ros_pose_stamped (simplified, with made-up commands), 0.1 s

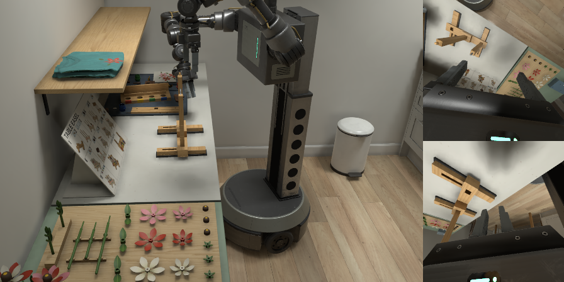R 428 -2 928, -10 49 -87, -80 -55 -21, 24. L 524 355 1221, 0 0 -100, 0 100 0, 110. Base. Camera 894 1737 1734, -27 -82 -51, -95 31 1
right_pose: {position: {x: 0.4282, y: -0.0017, z: 0.9277}, orientation: {x: -0.867, y: 0.427, z: 0.159, w: 0.202}}
right_gripper: {position: 0.0241}
left_pose: {position: {x: 0.5239, y: 0.3549, z: 1.2214}, orientation: {x: 0.000, y: 1.000, z: 0.000, w: 0.000}}
left_gripper: {position: 0.1100}
base: {forward: 0.0000, left: 0.0000, turn_left: 0.000}

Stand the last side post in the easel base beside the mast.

right_pose: {position: {x: 0.4659, y: -0.0421, z: 0.9063}, orientation: {x: -0.924, y: 0.339, z: 0.110, w: 0.141}}
left_pose: {position: {x: 0.5241, y: 0.3550, z: 1.2214}, orientation: {x: 0.000, y: 1.000, z: 0.000, w: 0.001}}
